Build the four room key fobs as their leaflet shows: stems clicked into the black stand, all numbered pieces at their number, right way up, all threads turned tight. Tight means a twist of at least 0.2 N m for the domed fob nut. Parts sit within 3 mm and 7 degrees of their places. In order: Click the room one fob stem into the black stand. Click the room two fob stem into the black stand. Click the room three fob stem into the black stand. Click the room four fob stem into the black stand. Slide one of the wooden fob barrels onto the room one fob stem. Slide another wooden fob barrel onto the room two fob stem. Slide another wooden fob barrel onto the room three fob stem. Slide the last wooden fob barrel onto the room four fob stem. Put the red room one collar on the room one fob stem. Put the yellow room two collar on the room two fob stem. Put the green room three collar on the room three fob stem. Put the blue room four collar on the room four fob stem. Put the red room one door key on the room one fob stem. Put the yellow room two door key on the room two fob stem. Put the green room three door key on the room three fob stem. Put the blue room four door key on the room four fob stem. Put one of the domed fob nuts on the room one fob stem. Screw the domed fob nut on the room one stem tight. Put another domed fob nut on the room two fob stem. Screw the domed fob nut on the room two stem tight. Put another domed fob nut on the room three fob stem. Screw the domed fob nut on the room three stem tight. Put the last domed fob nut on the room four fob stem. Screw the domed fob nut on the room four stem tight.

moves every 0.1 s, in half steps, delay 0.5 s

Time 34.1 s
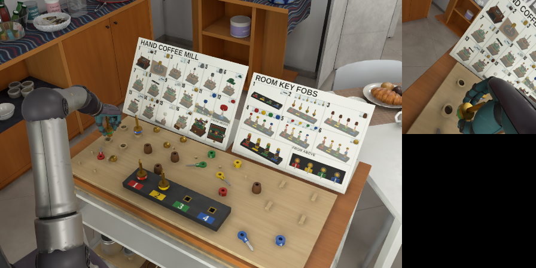C539 R414722534500600500553500585027t515523624i524565625m506565625r490541559l479540553e411628428

R586454410
R586456410
R586460408
R588464408
R590470406
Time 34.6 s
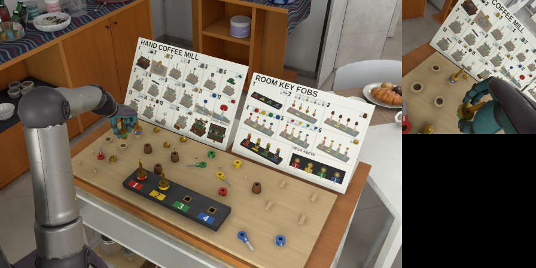C539 R433711515500600500553500585027t515523625i524565625m506565625r490542556l479541551e419618409

R590474406
R590484404
R590492404
R590508406
R590522408
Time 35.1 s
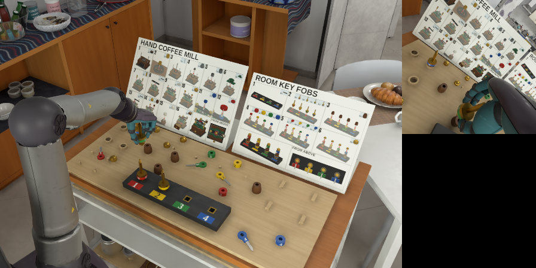C539 R452703496500600500553500585027t515523625i524565625m506565625r490542556l478542551e422614391

R584542414
R576564421
R561584435
R546596452
R529590469
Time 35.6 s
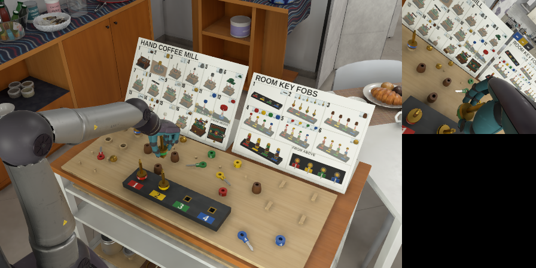C539 R472701476500600500553500585027t515523625i524565625m506565625r490542556l478542551e420613381

R515572483
R504546492
R500522496
hold
hold
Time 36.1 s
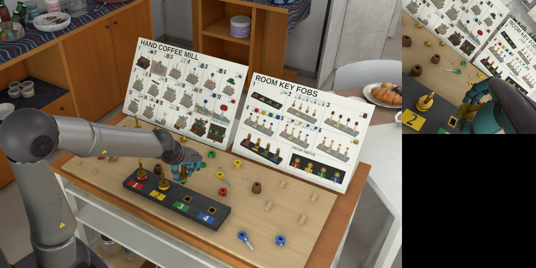C539 R486717462500600500553500585027t515523625i524565625m506565625r490542556l478542551e425613387

hold
hold
hold
hold
R498498500
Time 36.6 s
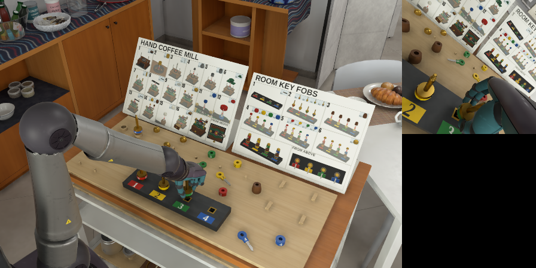C539 R487726461500600500553500585027t515523625i524565625m506565625r490542556l478542551e429614390

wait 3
R500504498
R500510498500500498500t503519495i498492498r500501500
R500512498498500498500
R498512498
R498510498
R498508498
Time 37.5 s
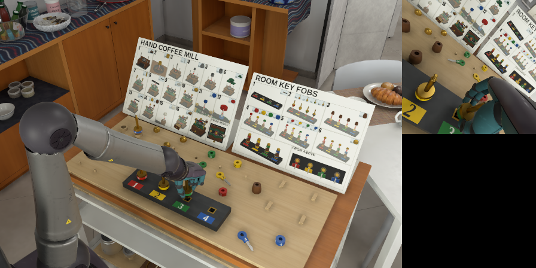C539 R487726461500600500553500585027t515523625i524565625m506565625r490542556l478542551e429614391

hold
Rt500518495
hold
hold
R500504498t501523493i499488496m500489495
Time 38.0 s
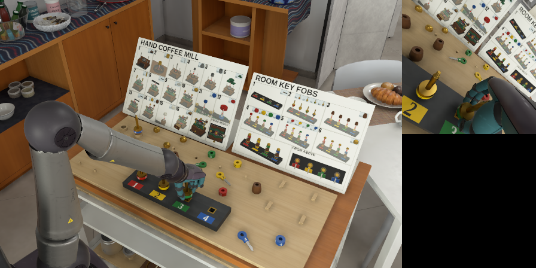C539 R486729461501600499553501585027t516523625i523566625m506565625r490543556l478542551e431614392

R500510498t502525492m500488495
R500514498
R500516498
R500516498
R498520498
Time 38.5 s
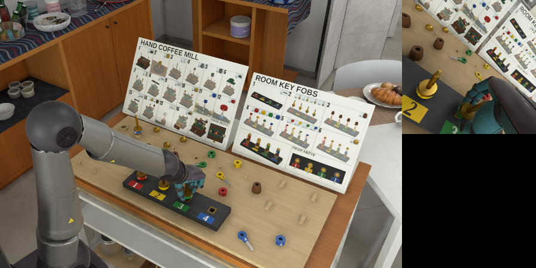C539 R487729461501600499553501585027t515523624i523566625m506565625r490543556l478542551e431615392

R498520498
hold
hold
hold
R498506498
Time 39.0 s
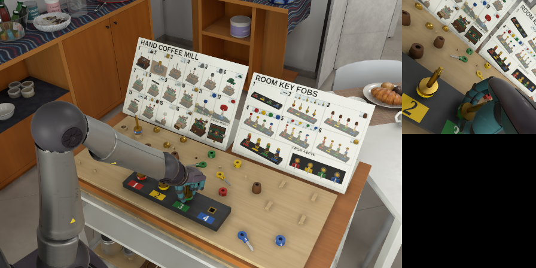C539 R487731461501600499553500585026t515523624i524564624m506564624r490543556l478542551e434615393

R498498498
R498490498
R498486498
hold
hold
hold
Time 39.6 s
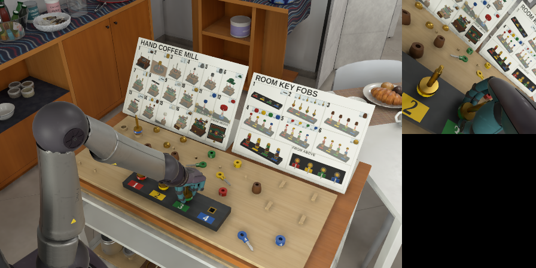C539 R487732461501600499553500585026t515523624i524564624m506564624r490543556l478542551e434615393

hold
R500494500t501513497i499494498m500494497
R500498500t500499500i500499500m500499500
Rt500498500i500502500m500502500
R500496498t500496500i500504500m500504500
R498484498t500492500i500512500m500513500r500499502l500499501
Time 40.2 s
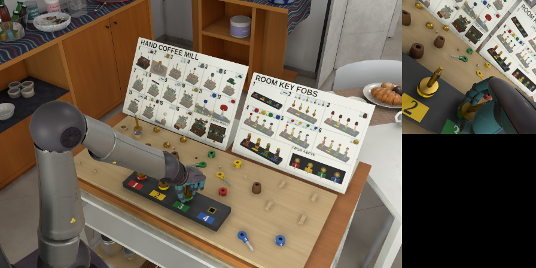C539 R487731461501600499553501585026t515524624i524565625m506565625r490543556l478542551e432615393

R500470496t500491500m500513500r500500504l501497503
R498448498t500496500m500509500r500498506l501498505
R498432496m500502500r500499503l500499504
R500420498t500502500r500497504l500500502
R498418500t500502500r500498503l500501503
R489426520r500499503
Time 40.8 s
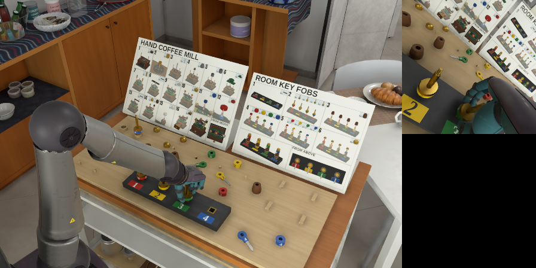C539 R487729461501600499553500585042t515517624i524573625m506573625r490542557l478541551e431614392

R474436543r500500502
R457454574l500500502
R444470598r500500501
R437482611
R433490615l501499501
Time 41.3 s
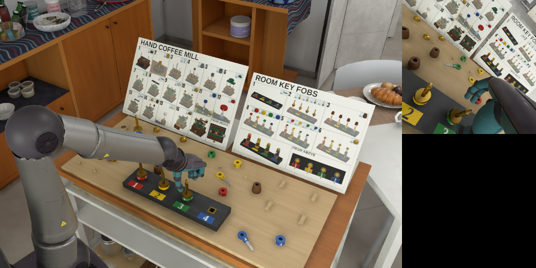C539 R486714462501600499553500585048t515515624i524578625m506578625r490539564l478540557e422613384

R433494615
R433498615502500500500
R433500615e490516580
R433502615502498500500e484520583
R433502613
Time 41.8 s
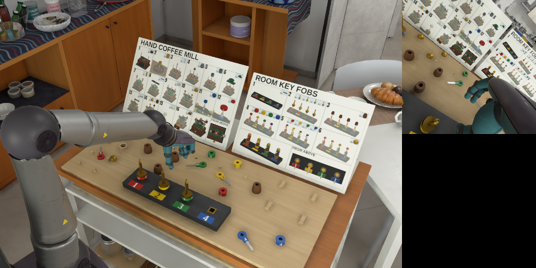C539 R476706480501600498553501585047t515515624i524578625m506578625r490540566l478540559e423614390

R433504613
R433506613
R433508613504500502500
R433510613
R433512613
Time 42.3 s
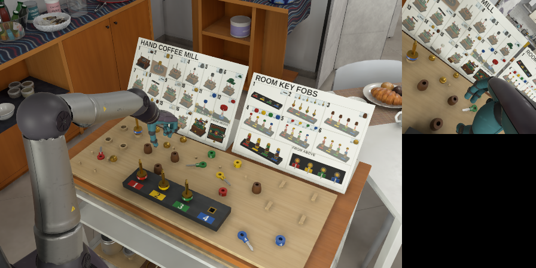C539 R462706505501600499552501585047t515515624i524578625m506578625r490540566l479539560e422617407

R435516611
R437520605
R450530584
R465540557
R483552527
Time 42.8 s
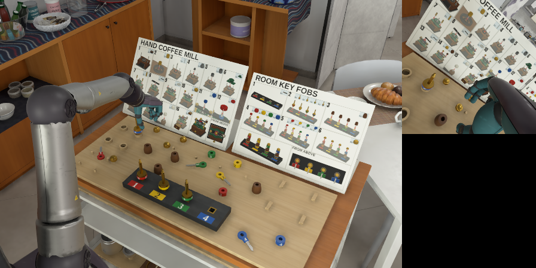C539 R447708531500600499552500585047t515515624i524578625m506578625r490540566l479539560e417626426

R494556510
R500554500
R500544498
R500528498
hold
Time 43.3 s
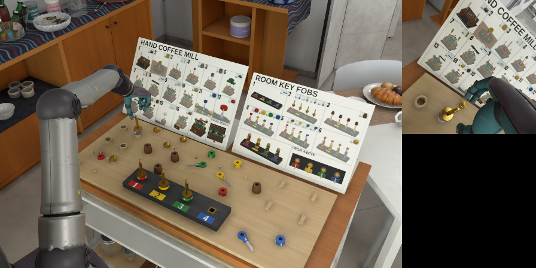C539 R436715550500600500552500585047t515515624i524578625m506578625r490540566l479539560e414638441

hold
hold
hold
hold
R500498496
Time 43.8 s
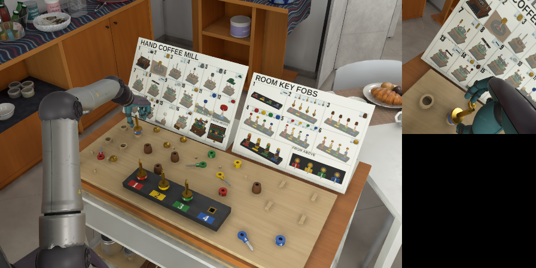C539 R435725551500600500552500585047t515515624i524578625m506578625r490540566l479539560e413641443

hold
R502496496
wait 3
R498508496
R498520496
R498530494
R498532496
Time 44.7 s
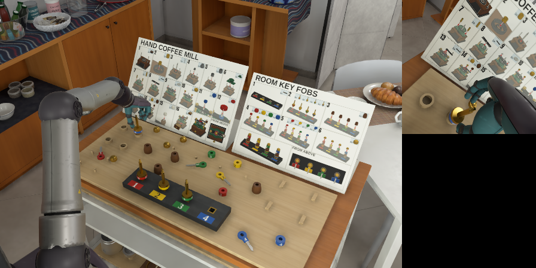C539 R436725551500600500552500585047t515515624i524578625m506578625r490540566l479539560e413641443

R500530496
R500526496
R500520498
R500514498
hold
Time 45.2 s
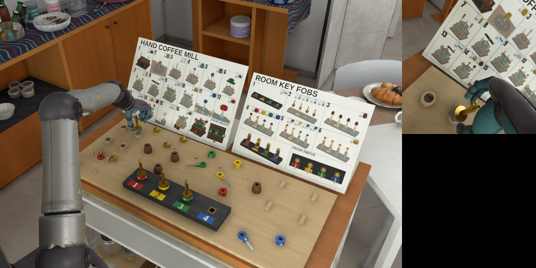C539 R436729550500600500552500585047t515515624i524578625m506578625r490540566l479539560e412642444

hold
hold
R498498498t500505500i500495500m500495500
R496498498
Rm500495500
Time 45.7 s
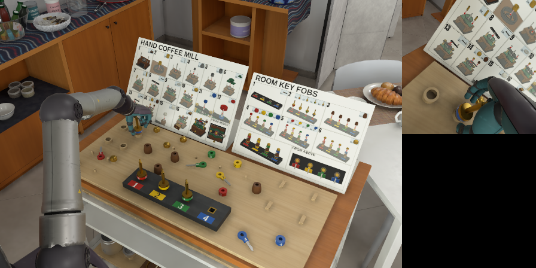C539 R436734550500600500552500585047t515515624i524578625m506578625r490540566l479539560e412644446

R498494498t500504500i500496500m500495500
R500482496t500504500i500496500m500495500
R500466496t500504500i500496500m500495500
R509444486t500504500i500496500m500495500
R517428473t500504500i500496500m500495500
R539424444t500504500i500496500m500495500
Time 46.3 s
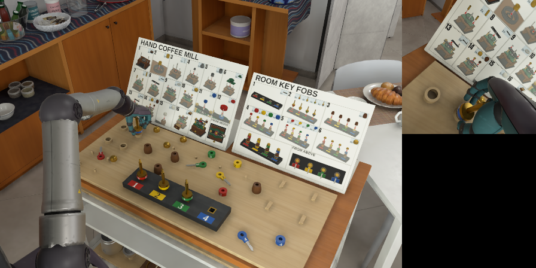C539 R435734550500600500552500585037t515520624i524572625m506572625r490540566l479539560e412644446

R556432418t500505500i500496500m500495500
R568442401t500505500i500496500m500495500
R571450395t500505500i500496500m500495500
R573456391t500504500i500496500m500495500
R575462389t500505500i500496500m500495500
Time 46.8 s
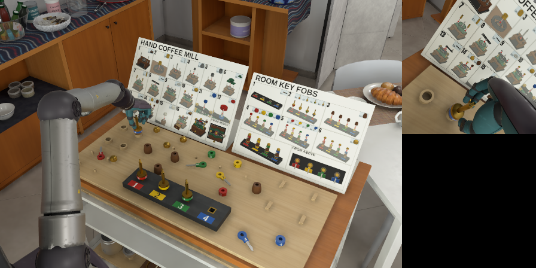C539 R438723546500600500552500585024t515526624i524566625m506564625r490540566l479539560e414637440

R575466389t499505500i500496500m500495500
R575470389t499505500i500495500m500495500
R575472389t500505500i500495500m500496500
R577474387t500505500i500495500m500497500
R577478387t500505500i500495500
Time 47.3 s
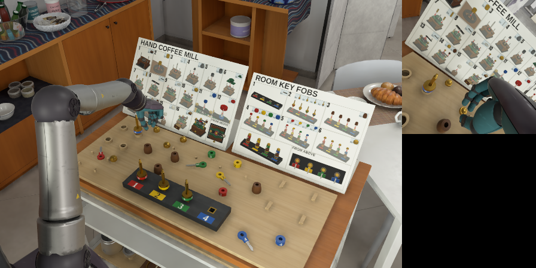C539 R453712525500600501552500585010t516533624i524560625m506556625r490540566l479539560e420623421

R577482387t500502499i499499499m500498499
R577488387t501508497i499496499m500496498r500501499l500500498
R577492385t501515494i498494497m499493496r500500497l500500497
R579498385l501500497
R577504385t500504499i499498500m500498499r500500497l501501497
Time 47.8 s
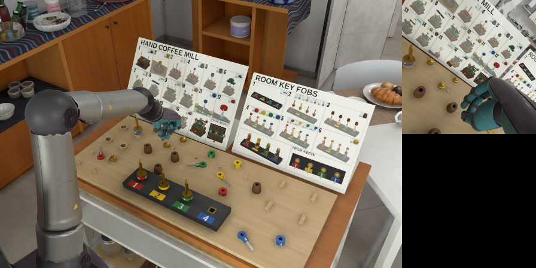C539 R470706501500600501552500585000t515540625i524553625m506551626r490540566l479539560e426616403

R577512387t500502500i500499500r500500497
R575520389i500499500l500500498
R573534391m500498499r500501498l500501498
R571550397
R560570413l500501500
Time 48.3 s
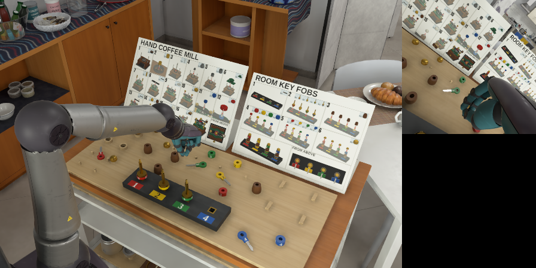C539 R487705477500600500552500585000t515544623i523551625m505550625r490540563l479539557e426614390

R547582432r500501500
R528576457
R513560477
R504534490
hold
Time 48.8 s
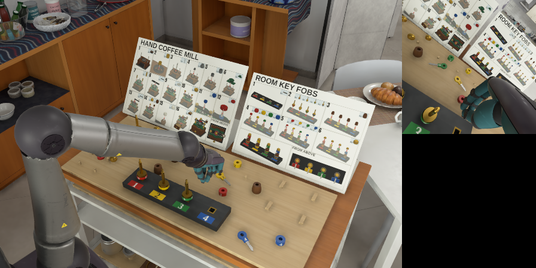C539 R502714455500600500552500585000t515542624i524552625m506550625r490541560l479541554e430614388

Rt500503498m500499499
hold
hold
hold
Rt500503499m500498499
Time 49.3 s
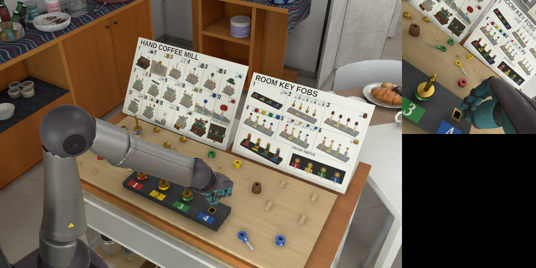C539 R506726449500600500552500585000t515542624i524552625m506550625r490541560l479541555e438615390

R498498500
hold
R498500500
hold
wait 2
R498484500t500503500
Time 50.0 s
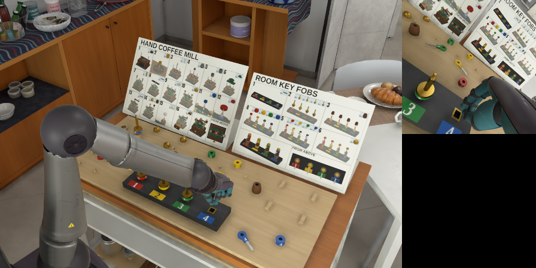C539 R506726449500600500552500585000t515542623i524552625m506551625r490541560l479541555e438615390

R496466504t500496501i500505501m500505501r500500502l500499501
R485438519t500483501i502516501m501516501r500499504l501498503
R472420537t500476500i500523500m500521501r500499505l500499504
R455412558t500478500i500521500m500522500r500499504l500499504
R445418576i499513499l500500502
R434432589
R430446599
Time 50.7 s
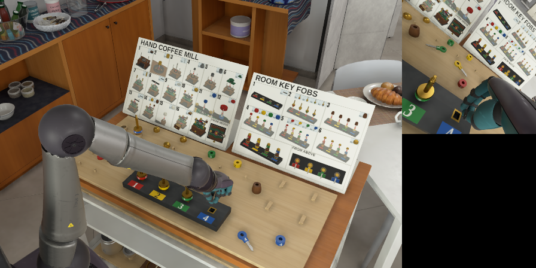C539 R506722450500600500552500585000t515541624i524554626m507553625r490541561l478540555e435615389

R425458603t500499500
R423470607
R421480607
R421488609
R423496609
